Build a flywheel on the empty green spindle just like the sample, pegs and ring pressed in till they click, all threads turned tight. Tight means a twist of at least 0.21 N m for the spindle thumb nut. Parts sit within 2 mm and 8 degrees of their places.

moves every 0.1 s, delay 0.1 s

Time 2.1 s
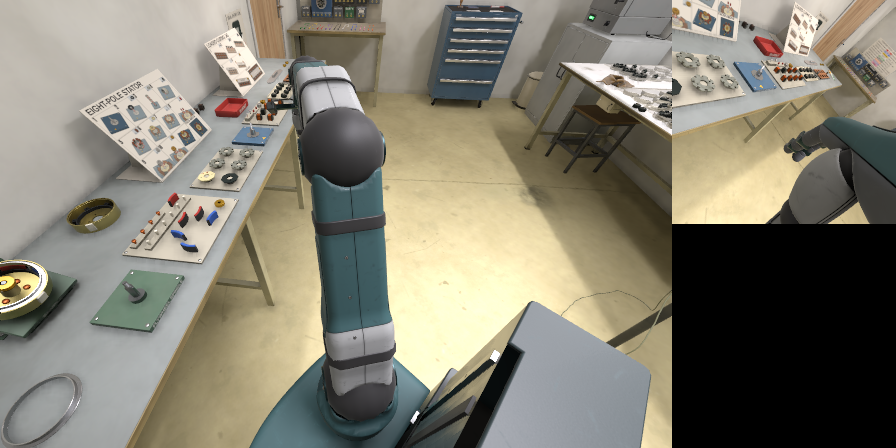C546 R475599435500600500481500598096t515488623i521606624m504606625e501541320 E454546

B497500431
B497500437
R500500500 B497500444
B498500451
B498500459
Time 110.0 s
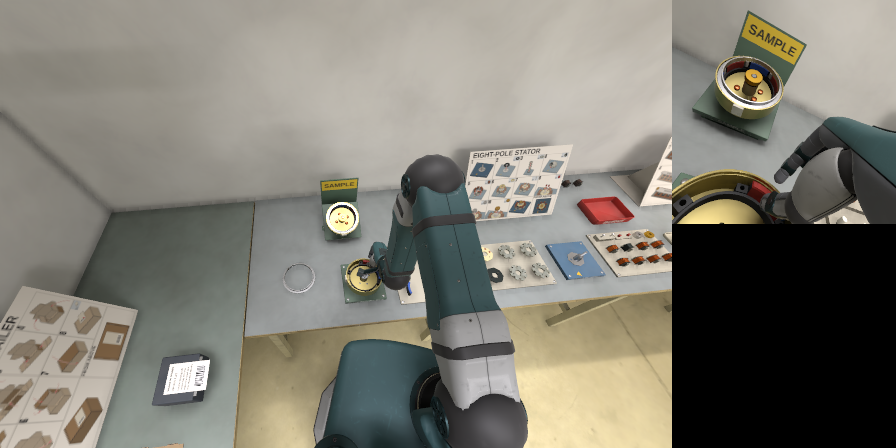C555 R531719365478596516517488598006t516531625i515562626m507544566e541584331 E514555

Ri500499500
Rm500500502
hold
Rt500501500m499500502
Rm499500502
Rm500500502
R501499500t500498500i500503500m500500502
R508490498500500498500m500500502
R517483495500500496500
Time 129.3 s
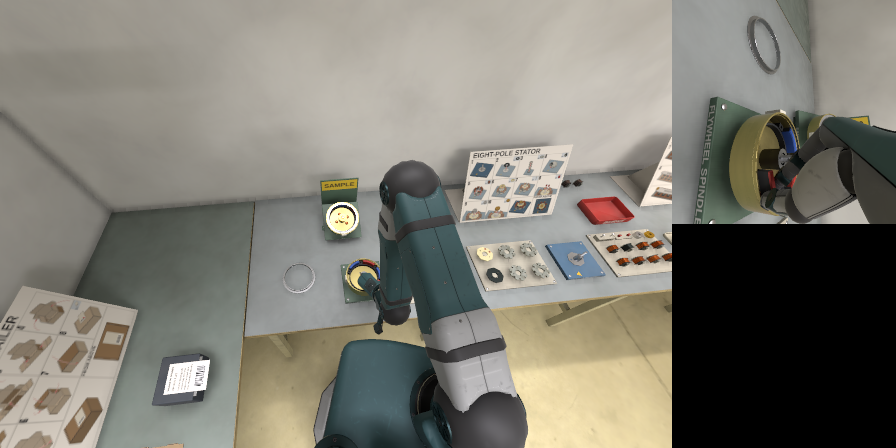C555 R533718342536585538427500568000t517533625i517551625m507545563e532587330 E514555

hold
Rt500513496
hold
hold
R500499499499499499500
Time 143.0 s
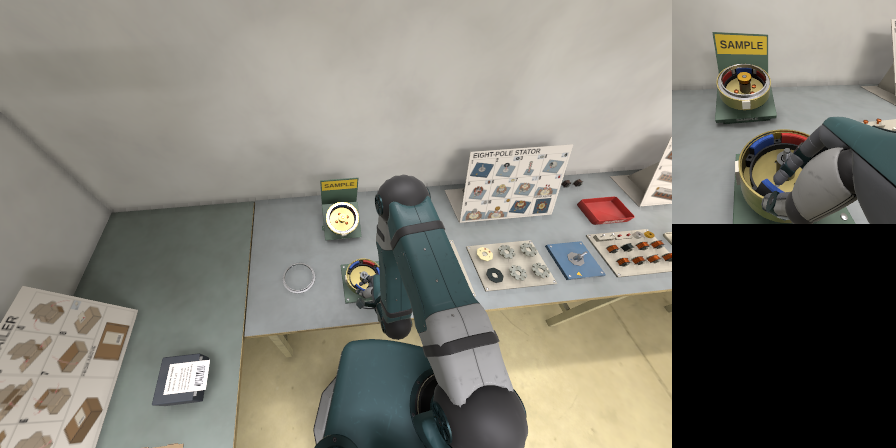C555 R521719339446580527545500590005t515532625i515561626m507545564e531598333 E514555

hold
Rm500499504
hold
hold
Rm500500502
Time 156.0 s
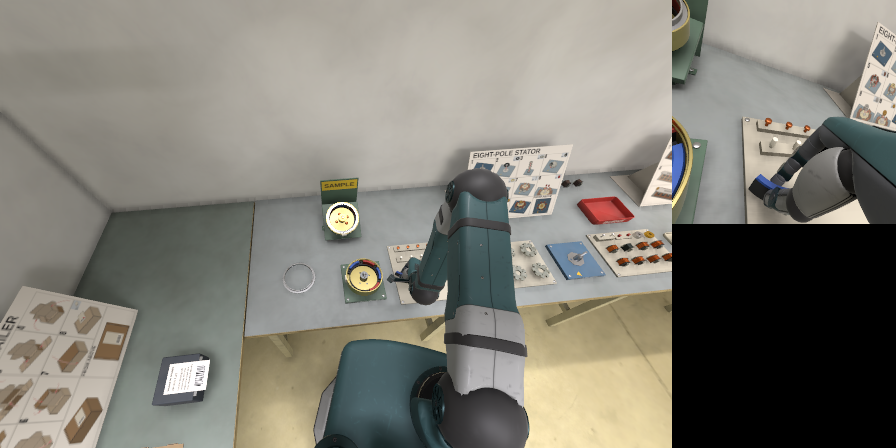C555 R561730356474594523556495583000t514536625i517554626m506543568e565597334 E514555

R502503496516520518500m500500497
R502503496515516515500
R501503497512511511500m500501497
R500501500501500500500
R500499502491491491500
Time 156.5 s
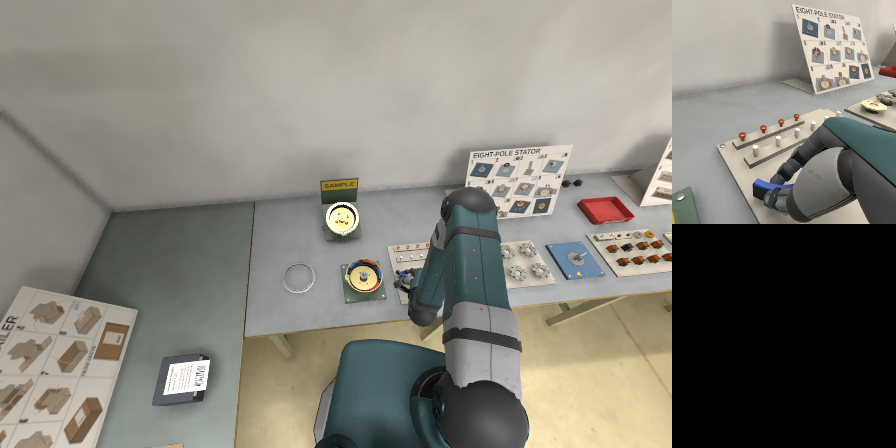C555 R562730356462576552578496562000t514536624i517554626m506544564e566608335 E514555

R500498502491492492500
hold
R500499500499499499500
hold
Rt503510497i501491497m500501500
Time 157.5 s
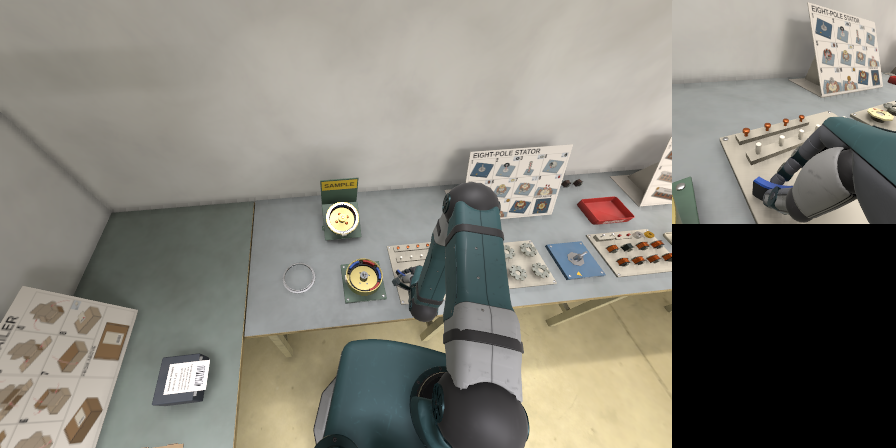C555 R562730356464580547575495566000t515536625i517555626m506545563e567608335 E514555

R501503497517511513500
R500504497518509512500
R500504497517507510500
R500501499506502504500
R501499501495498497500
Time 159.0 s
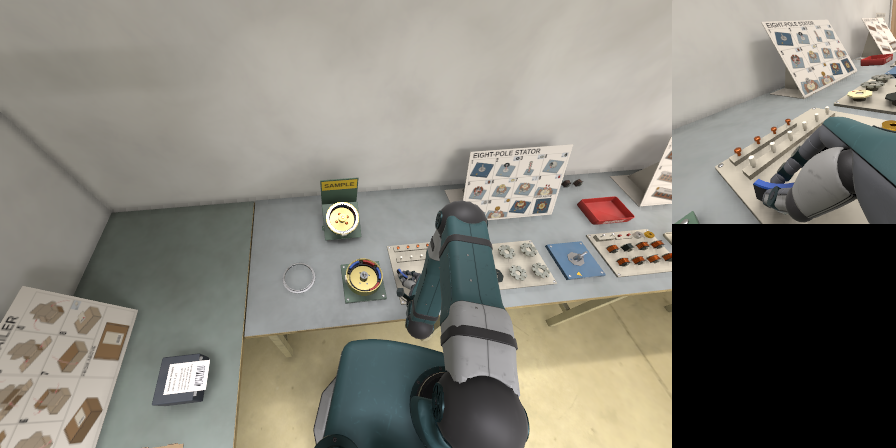C555 R562727355460562567584496554000t516536625i517555626m506545563e567614335 E514555

R478464492499494500500
R467467488498491500500
R459473485498489500500
R454481484498487500500
R452487483498486500500
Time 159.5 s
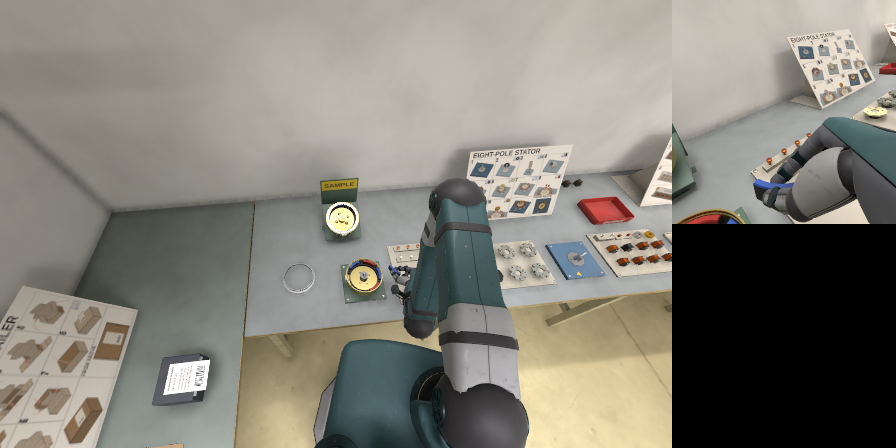C555 R547711349451564559575497566000t516536625i517555626m506545563e553600336 E514555

R451495483498485500500
R453502483498485500500
R461512486498487500500
R471520490499490500500
R484522494
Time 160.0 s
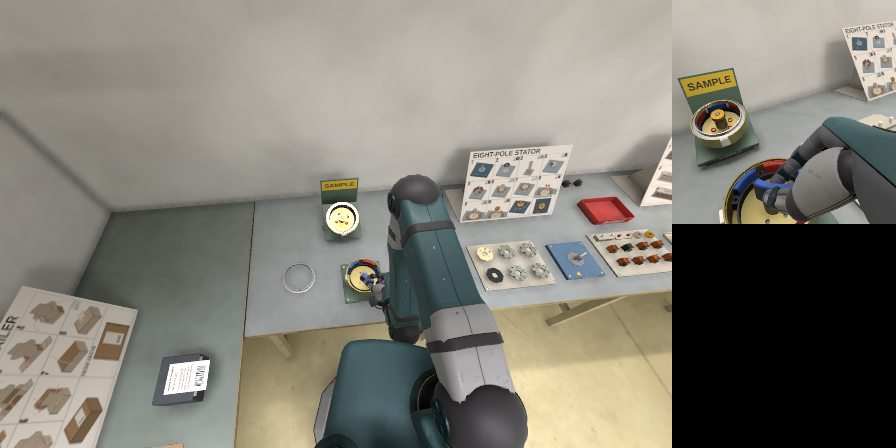C555 R524712341439566543557500582000t516536625i517555626m506545563e534603335 E514555

R494520496500498500500
R498513496
R498506496500499500500
hold
R500500499
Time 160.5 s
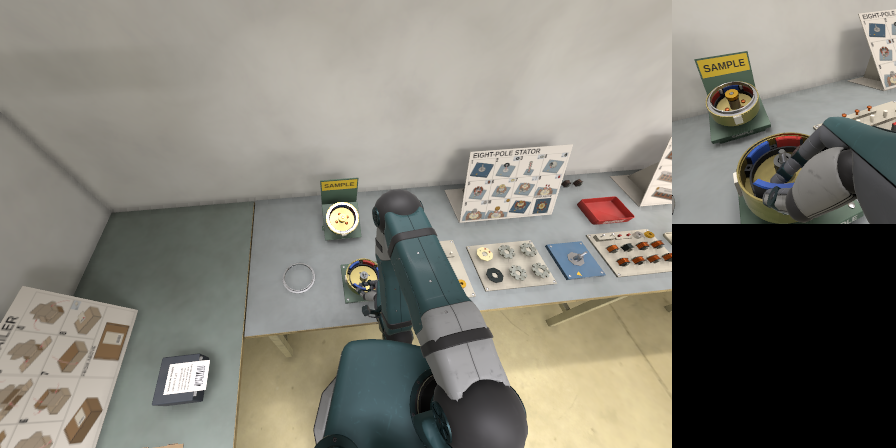C555 R521719338437566541554500584000t516537624i517555626m506545563e531610335 E514555

hold
hold
hold
hold
R501501499
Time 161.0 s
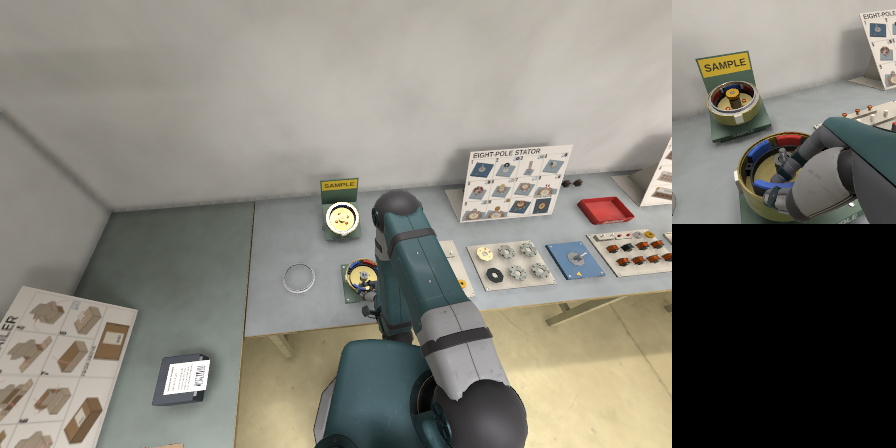C555 R521719338437566541554500584000t516537624i517555626m506545563e531610335 E514555

hold
hold
hold
R500499500498500499500
R500499501496499497500
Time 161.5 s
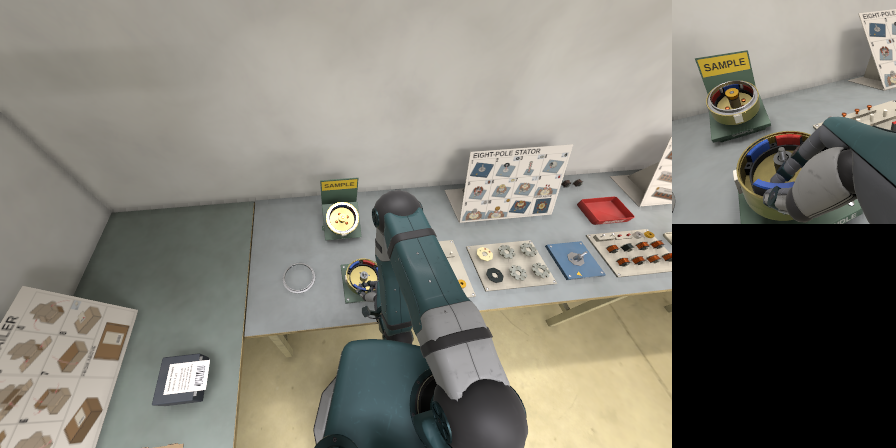C555 R521719338437567540554500584000t515537624i517555626m506545563e531610335 E514555

R499499501496498497500
R499499501496499497500
hold
hold
R500499500500500500500
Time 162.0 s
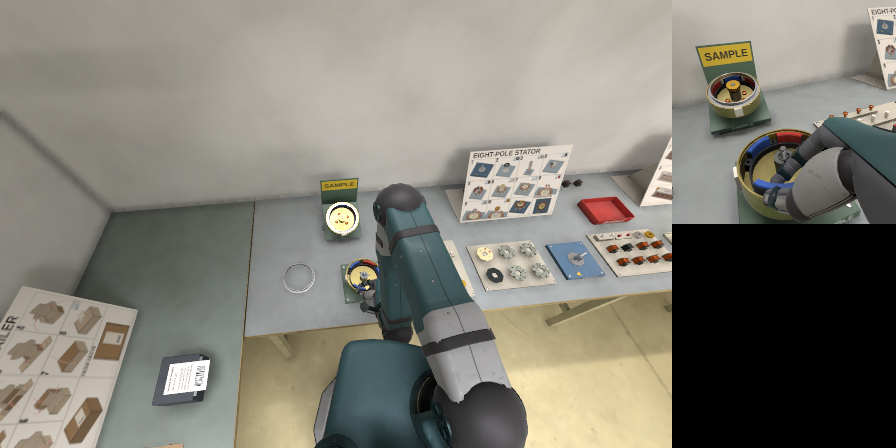C555 R521719338439571535552503585000t516537624i517555626m506545563e531605334 E514555

hold
hold
hold
Rt501504499i500495499
Rt499500500i500499500
Rt500498500i500502500
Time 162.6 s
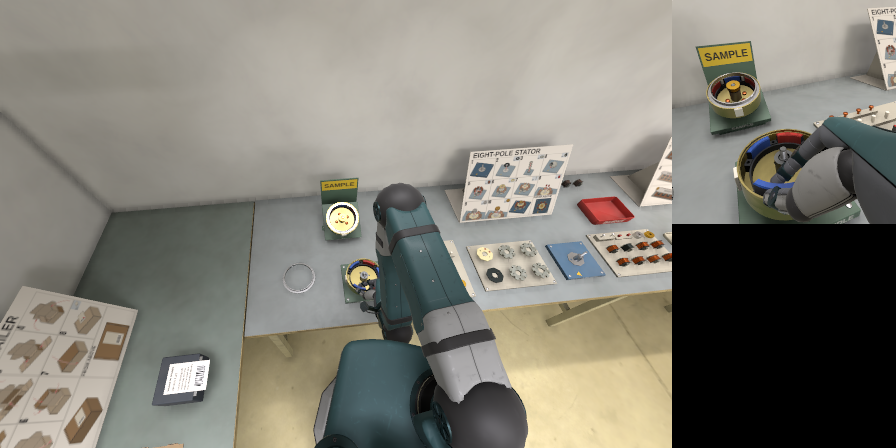C555 R521719338439571535552503585000t515537625i516556627m506545563e531605334 E514555

Rt500496500i500504500
Rt501495499i499510499m500499503
Rt501495499i498513499m500499506
Rt500498500i499506498
Rt500501500i500501499m500501504
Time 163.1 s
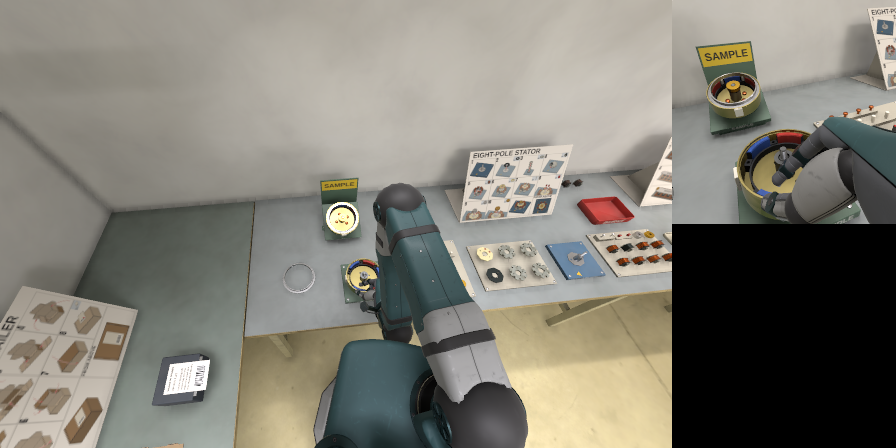C555 R521719338439571535552503585009t516530624i516564626m506544567e531605334 E514555

Ri500497500m500500502
Rm500500502
Rm500500502
Rm500500502
Rm500500502
Rm500500502
hold
R501493501498501500500t500494500i500506500m500500501
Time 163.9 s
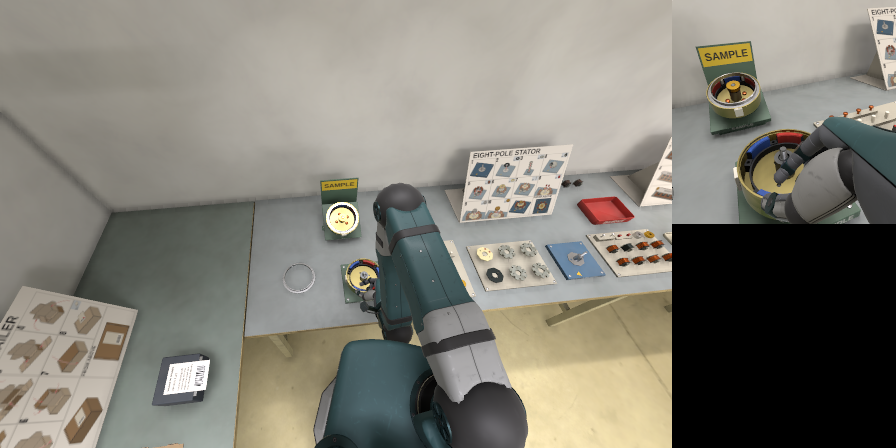C555 R521719338439571535552503585006t516532624i516562626m506544573e531605334 E514555

R504480504495502500500m500499501
R509474510487505499500
R516476518477508499500m500499501
R520483524469511499500
R523491525466512499500i499500500
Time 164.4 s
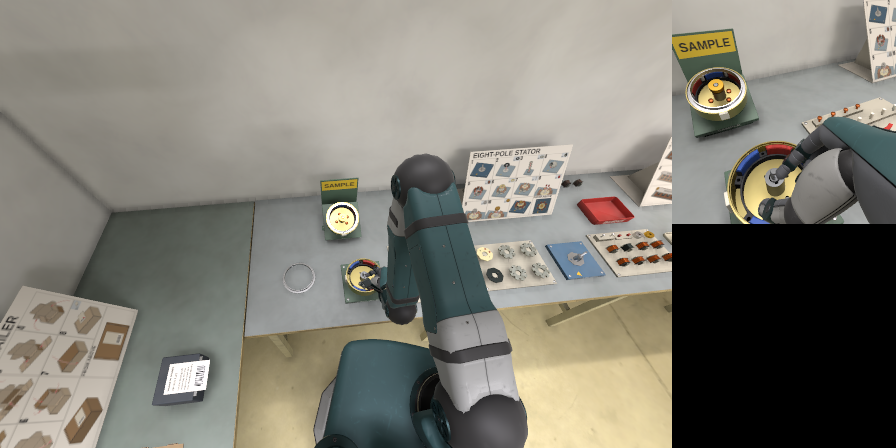C555 R527710345443580519562526574015t516526624i516568626m506543574e538575327 E514555

R524498526466512499500
R525504527466512499500
R524512525468511499500
R522520522473509500500
R516524515481507500500
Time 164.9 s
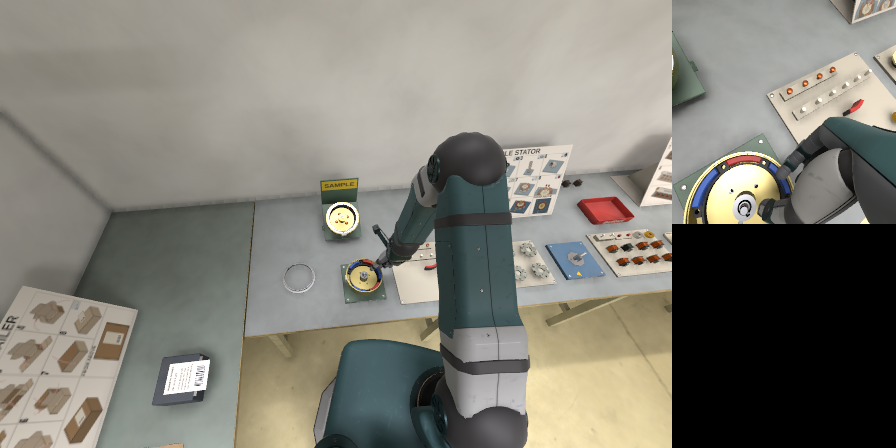C555 R538714356444581484574557535015t515526624i515568626m506543574e547570325 E514555

R508523507490503500500
R502521502497501500500
R500519500
R500515500t500504500i501494500
hold
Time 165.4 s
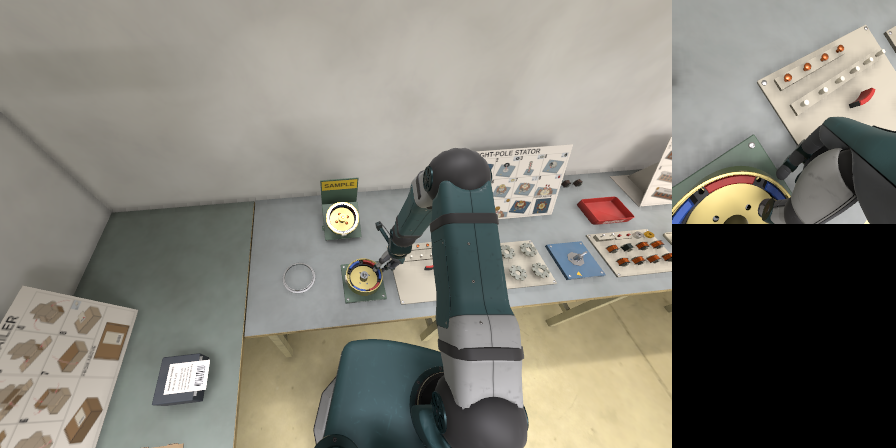C555 R540724358444580479575560528014t516526624i515567626m506543574e549581330 E514555

Ri500494500
Rt499504500i500494500
Ri500499499
Rt500503500i500499499
Rt500501500i501494499
Rt501505498i502490498m500500497
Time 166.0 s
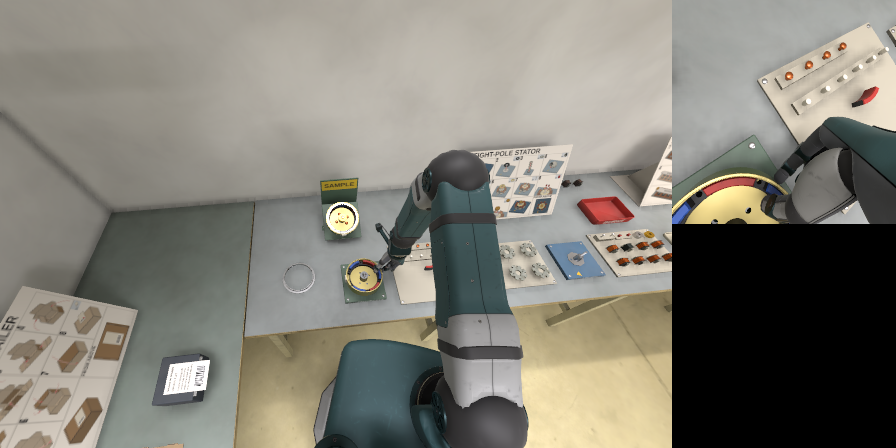C555 R540725358444580479575560528007t515531624i515562625m506543574e549581330 E514555

Rt501506498i502489497
Rt501507498m500500497
Rm500500497
Ri501492498m500500497
Rm500500497
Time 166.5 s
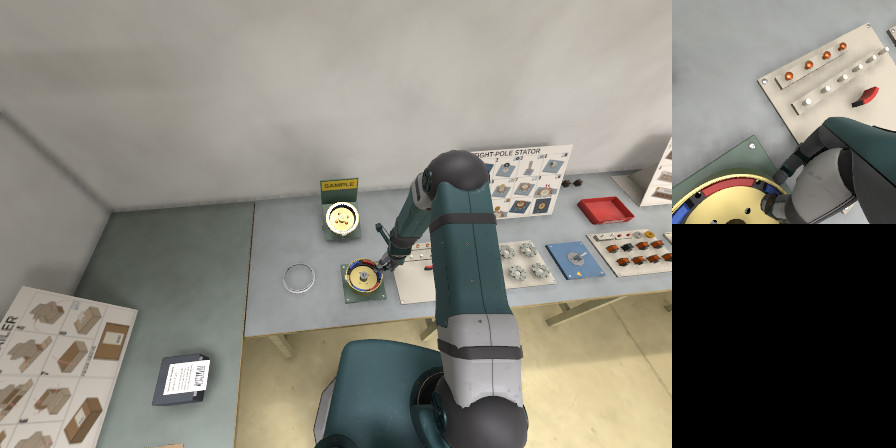C555 R540725358444580479575560528005t516531624i516559625m506544570e549581330 E514555

Rm500500497
Rm500500497
Rm500500497
Rm500500497
Rm500500497
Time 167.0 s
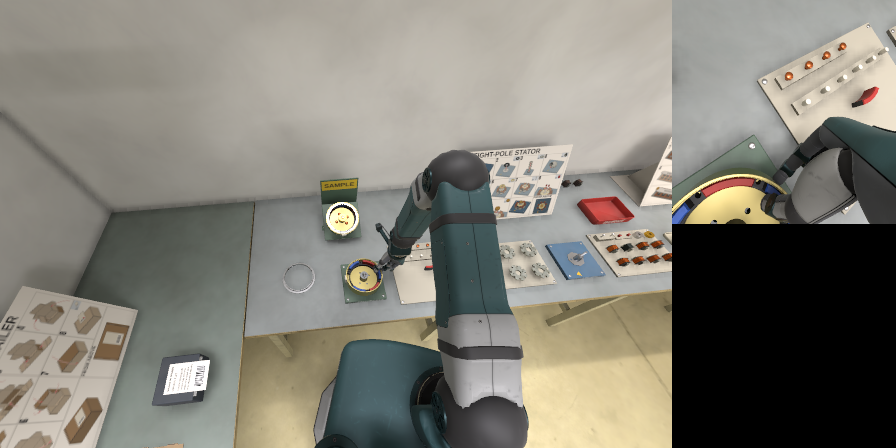C555 R540725358444580479575560528006t516531624i516559626m507544566e549581330 E514555

Rm500501498
Rm500501498
Rm500501499
hold
Rt501507498
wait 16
Rt502507498
hold
hold
Rt501507498
hold
hold
hold
hold
hold
hold
hold
R498500503500494500500
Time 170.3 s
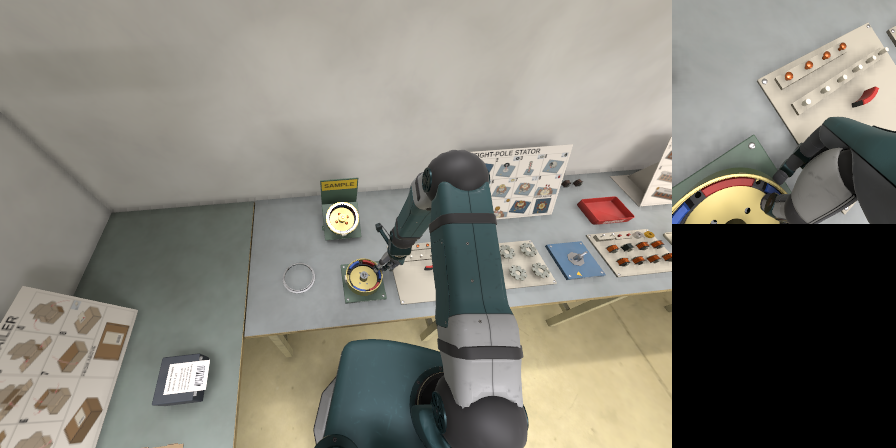C555 R540725358444580479575560528006t516531624i516560626m507545563e549581330 E514555

R495500509500483500500
R491500515500473500500
R487500518500467500500
R484500518500463500500i501493498
R482500516500462500500t502508498
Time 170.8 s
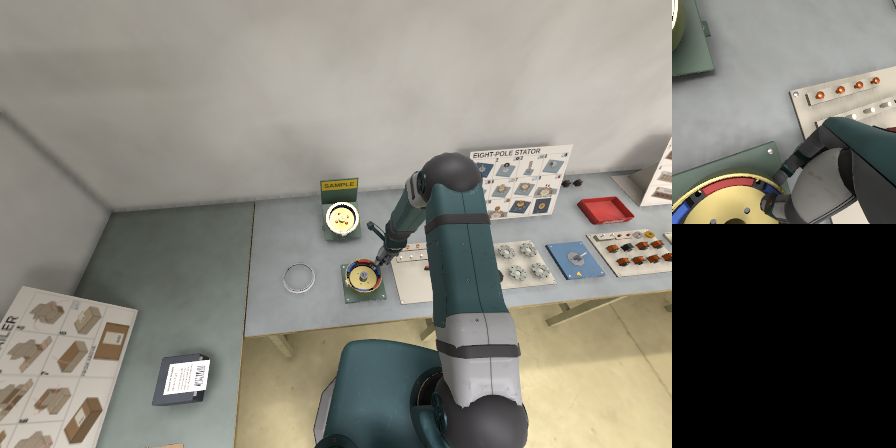C555 R536725363457580458557560556006t516531624i516559626m507545563e545585331 E514555

R479500513500462500500
R478500509500463500500
R477500507500463500500t501507498
R476500503500462500500t501508498
R476500500500462500500t501507498
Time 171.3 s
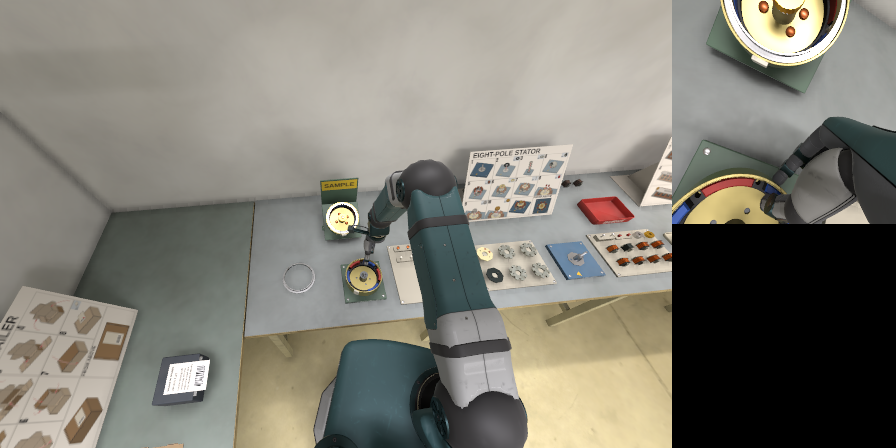C555 R526725368494580440508560579006t516530624i516559626m507545563e536589332 E514555

R476500497500462500500t502508498
R477500493500463500500
R478500490500463500500
R480500487500462500500
R482500485500462500500
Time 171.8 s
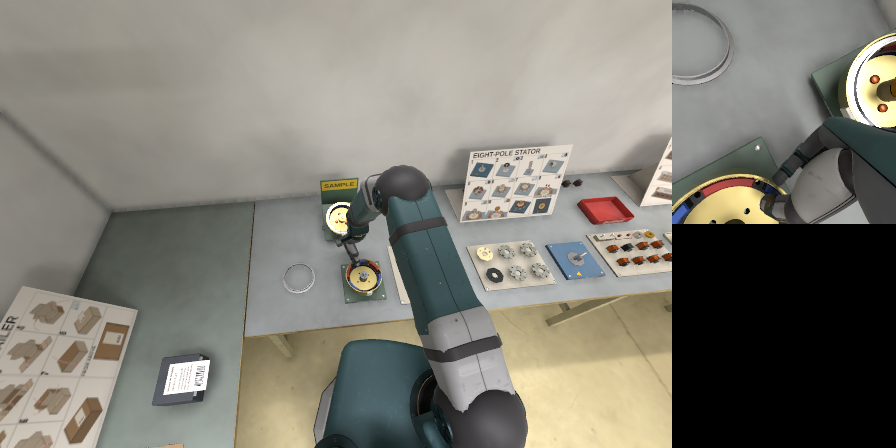C555 R516725365534580450455560566006t516530624i516559626m507545563e526590330 E514555

R484500482500463500500
R486500480500463500500t501508498
R490500481499466500500
R494500484499473500500
R497500489499482500500
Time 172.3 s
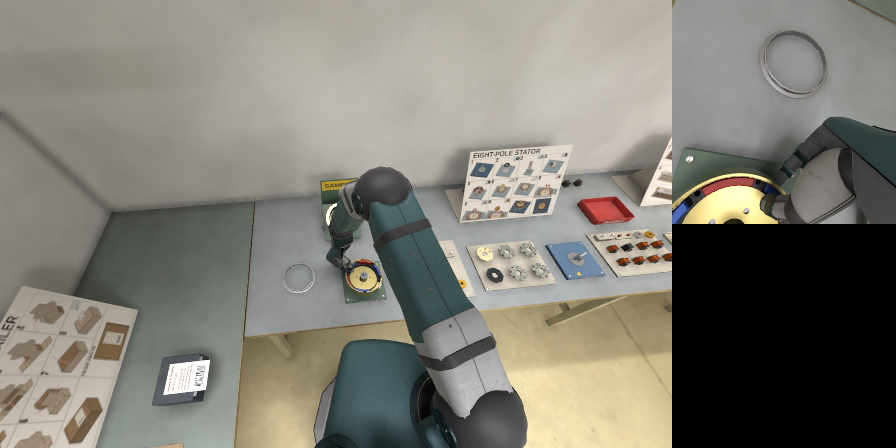C555 R510725357557580482424560525007t516530624i516559626m507545563e518586326 E514555

R499500495500492500500
R500500498
hold
hold
hold
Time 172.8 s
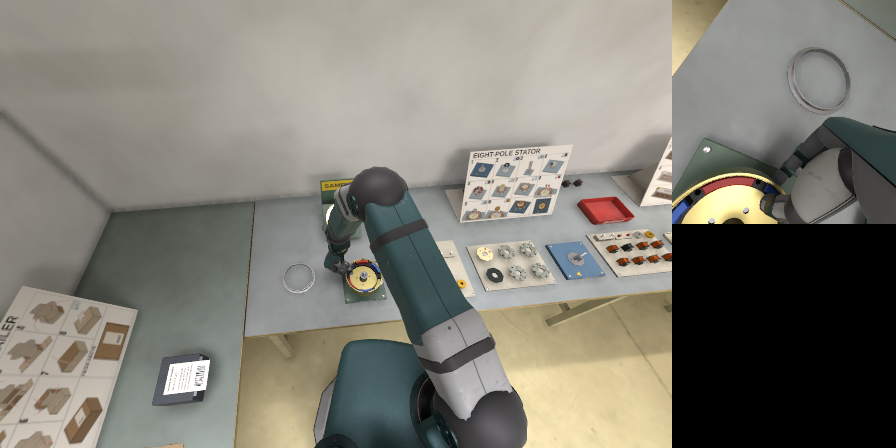C555 R509725355559580488422560516007t516530624i516559625m507545563e517586325 E514555

Rt501507498i500495498
Rt500503499i500498499
Rt500499500i500501500
Rt500497500i500503500
Rt500495500i500505500
Rt500494500i500509500m500499504
Rt500497500
Rt499500500i499504500m500499508
R500499500i499500500m500499507
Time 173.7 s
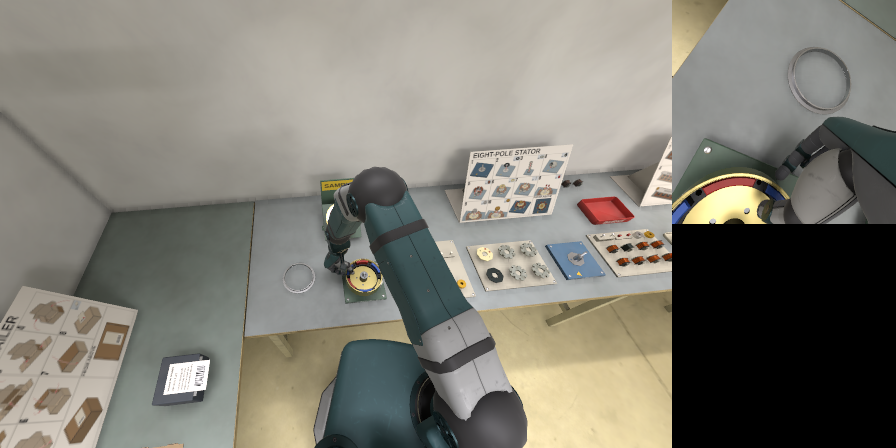C555 R509725355559580488422560516017t516524624i516568625m507544566e517586325 E514555

R500491500m500500506
R500481500i500499500m500500502
R500476500m500500502
R500479500
R500486500
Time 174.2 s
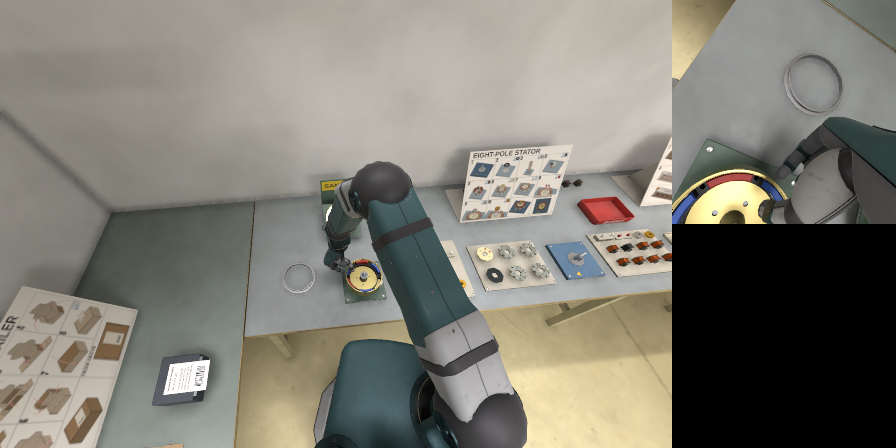C555 R509717356559580488422560517015t515525624i515568626m507543573e518579323 E514555

R500494500
hold
hold
hold
R510491505503507501500i500499500
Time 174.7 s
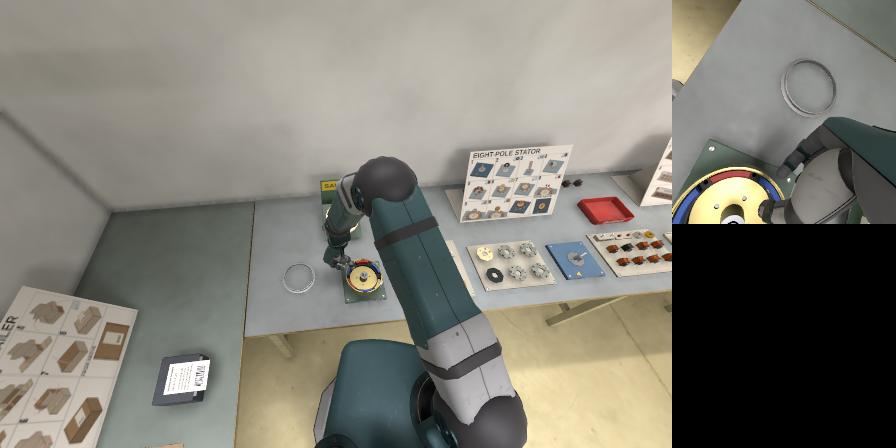C555 R509715355559580488422560516015t515525624i515568626m507543574e518578322 E514555

R520483511506516503500t500504499i500495499m499501499
R532488518510525505500t500504500i500496500m499501501
R541499522513532506500t500502500i500497500m500501500
R546505525514535507500t501505499i501494498m500500498
R547507525515535508500t500499500i500498500m500500501
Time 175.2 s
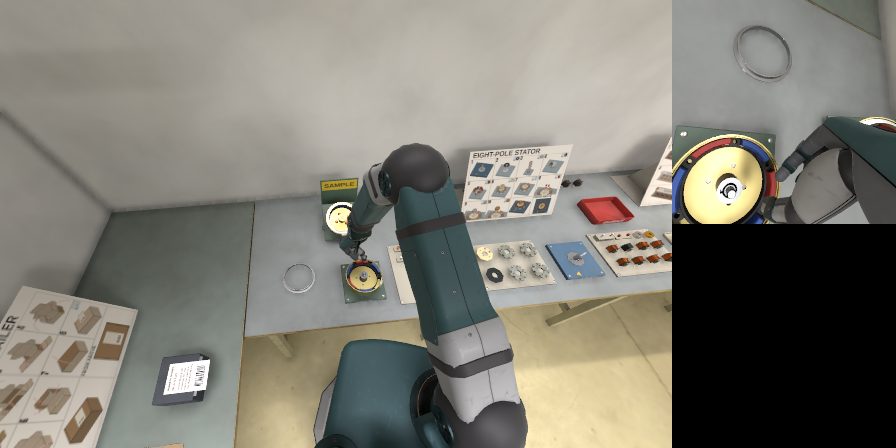C555 R525712364543588479435546561010t515529624i516563625m506544573e532572324 E514555

R548508525515535509500t500503499i500496499m500500499
R549509525516535509500t500499501i500502501m500500502
R550510524517534510500t500504499i500497499m500500499
R550511524517533510500t500499500i500501500m500500501
R551513523518532511500t500499501i500502501
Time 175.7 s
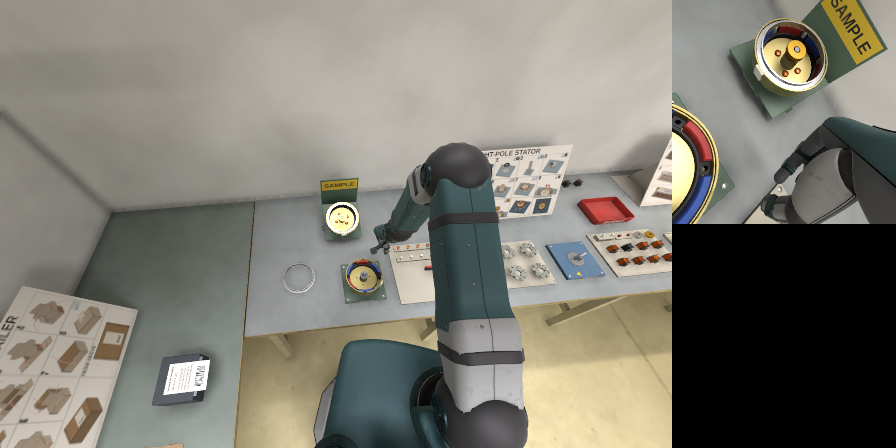C555 R548717378515598487481516597005t515532623i516560624m506544573e550577328 E514555

R548516522517530511500
R536521515513521508500
R522523509508512504500i499501500
R510516504504505502500
R504506501
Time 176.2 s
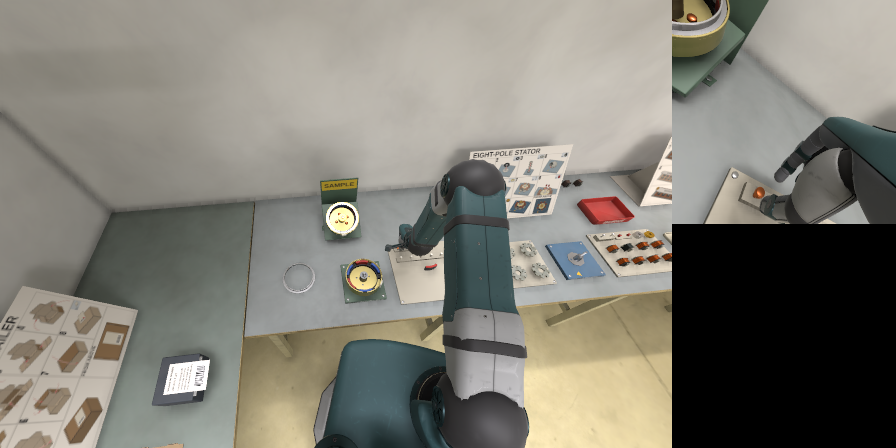C555 R563726385500600503514497599009t515529625i515564626m506544574e560589332 E514555

R502501500501500500500
hold
hold
hold
R497505500500499500500
R494510500
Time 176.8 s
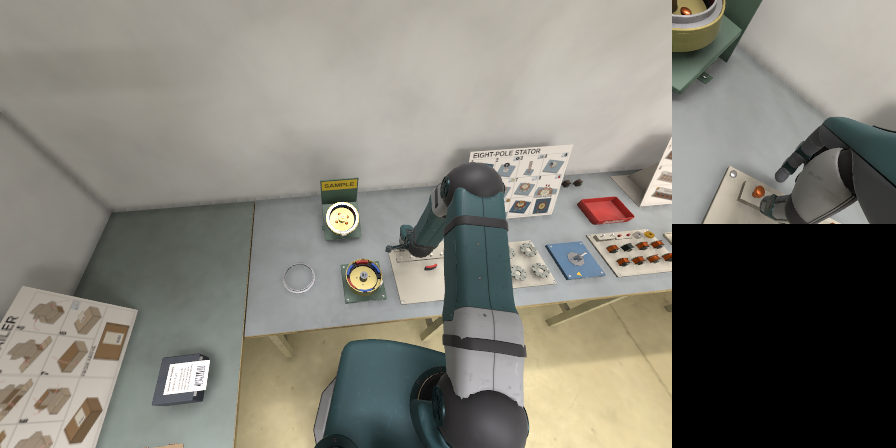C555 R563727386500600504514496599009t515529625i515564626m506544574e560590333 E514555

R495512500500499500500
R497511500t500506500i501494500
hold
R500502500t500506500i501494500
Rt500506500i501494500
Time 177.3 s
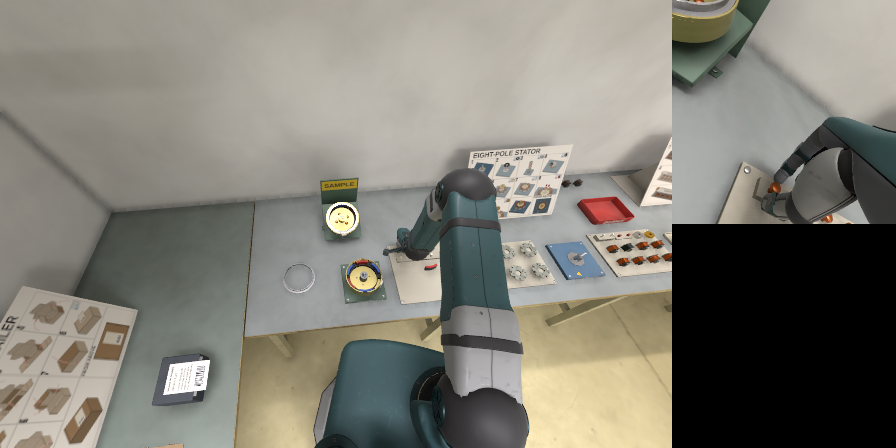C555 R562731386500600504513496599003t515534625i516559626m506544574e559594334 E514555

Rt500503499i500497499
Rt500504498i500495498m500500498
Rm500500497
Ri501496499m500500497
Rm500500497
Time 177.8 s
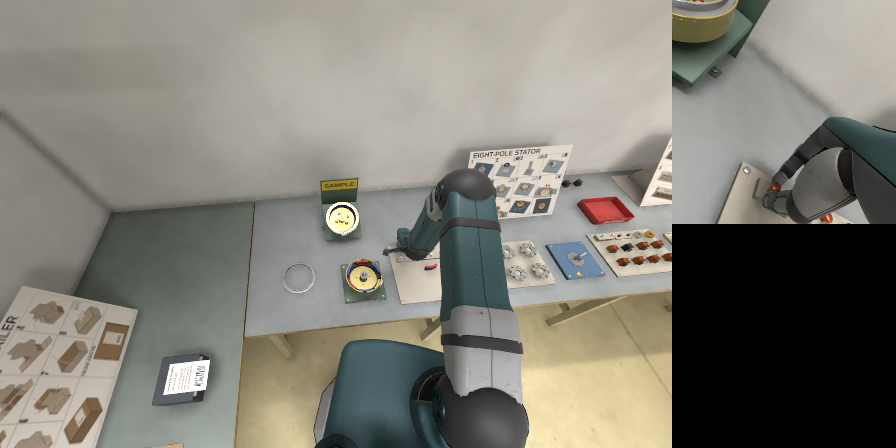C555 R562732386500600504513496599001t515534624i516557625m506544572e559594334 E514555

hold
hold
R500494500
R499487500
R497477498t501504499m500500498
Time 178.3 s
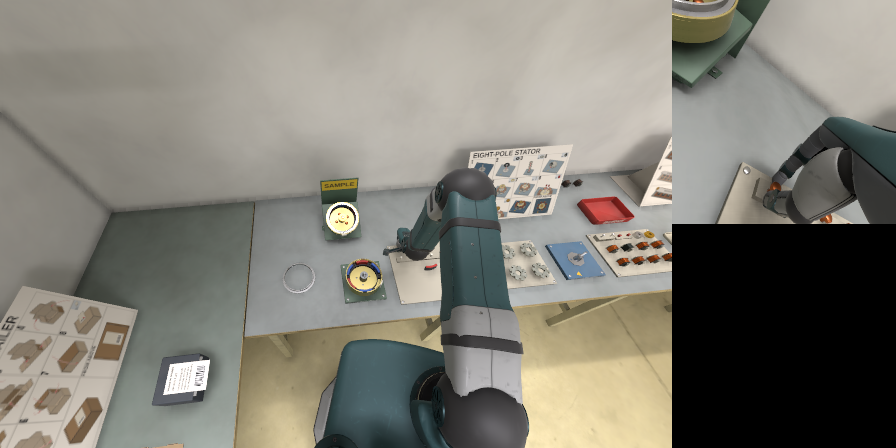C555 R562730386500600504513496599001t515535624i516558626m506544570e559592333 E514555

R494469494500499500500
R484465487500496500500
R473466479500494500500
R464472473500493500500
R460479469500491500500
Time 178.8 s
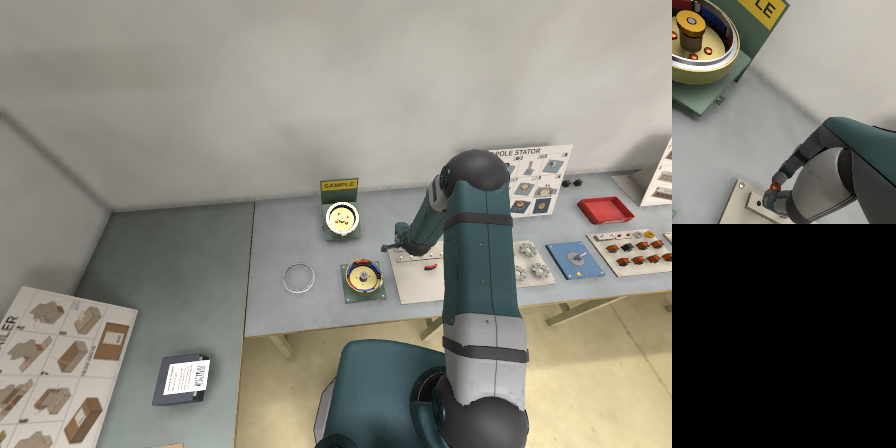C555 R553714379500600505507495600001t515535624i516558626m506544568e553575327 E514555

R458486468500490500500
R456492467500490500500
R455498467500489501500
R456503467499488500500
R458512469499488500500
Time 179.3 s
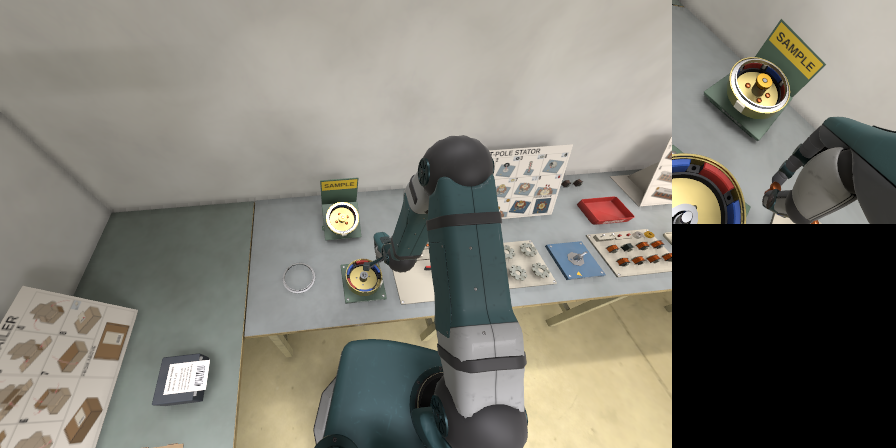C555 R532708362499600506488494599001t515535624i516558626m506544568e539570324 E514555

R463521472500490501500
R475525482500494501500
R488525492500497501500
R496522497
R498519499
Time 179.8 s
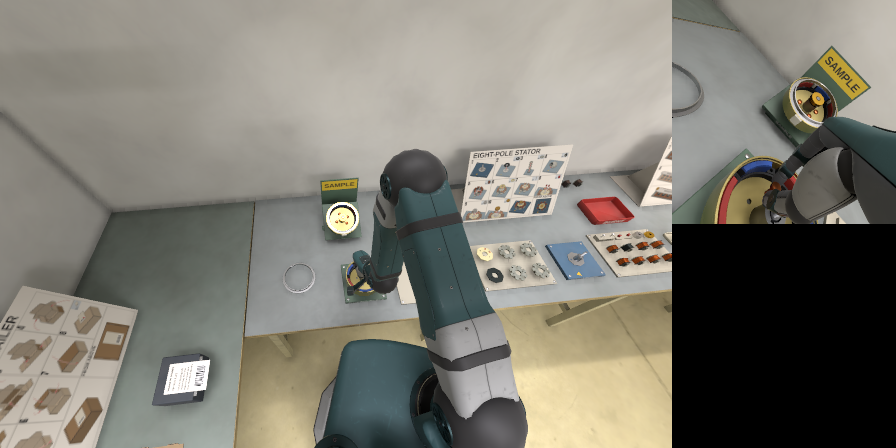C555 R519719352498600505476494597001t515535624i516558626m506544568e530581328 E514555

R499512499
R499505500
hold
hold
hold
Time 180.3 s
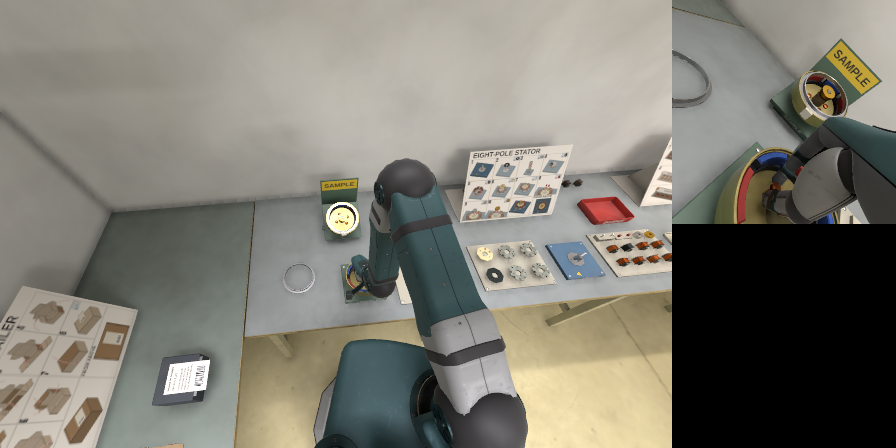C555 R519724352498600505476494597001t515535624i516558626m506544568e529585329 E514555

R501501500
R501503499
R501504499
R501504500
hold
hold
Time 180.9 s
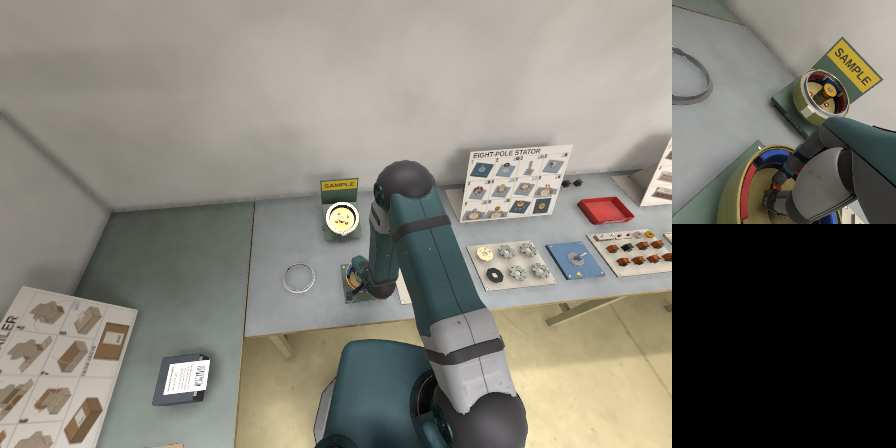C555 R519725352498600505476494597001t515535624i516557626m506544568e529586330 E514555

R500500500
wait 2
R500497500
R500495500
R500496500
R500498500
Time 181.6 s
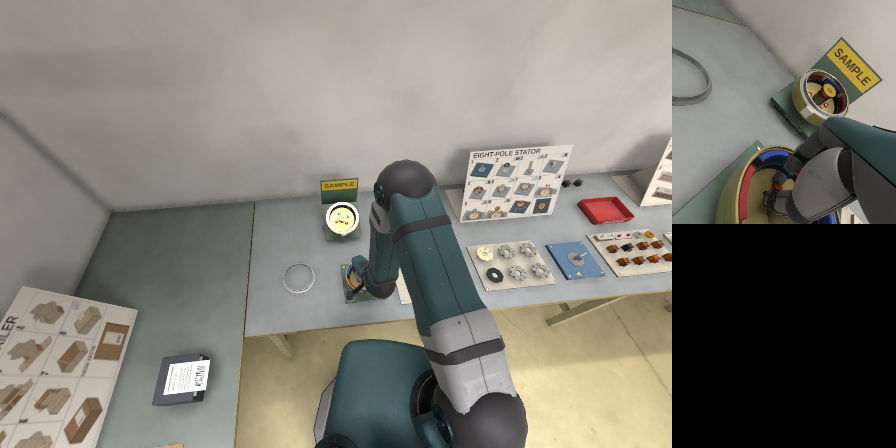C555 R519724352498600505476494597000t515535624i516557626m506544568e529585329 E514555

hold
hold
hold
R500500499501502502500
R500501499501504504500
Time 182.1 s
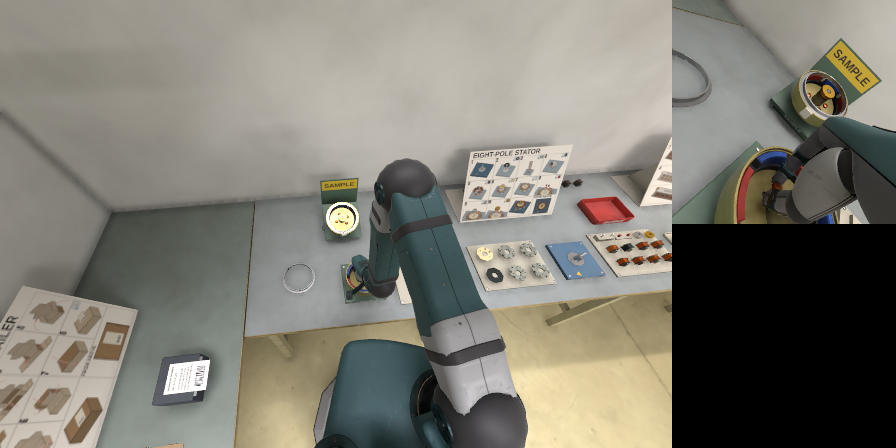C555 R519724352497600506477494597000t515535624i516557626m506544568e529585329 E514555

R500502499501505504500
R500501499501504504500
hold
R500500500501501501500
hold
